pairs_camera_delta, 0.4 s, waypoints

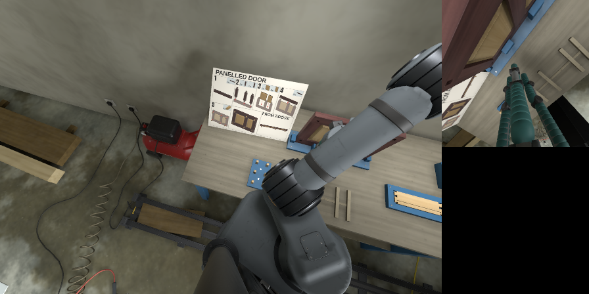R 427 12 803, 16 18 97, 90 38 -21, 27. Base. Camera 1721, 0 -41 -91

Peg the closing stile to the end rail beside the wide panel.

position x=-56 y=+10 z=+21 rotation rx=-8.3 ry=+4.4 rz=+29.1 | base forward=+0 left=+0 turn_left=+0.0
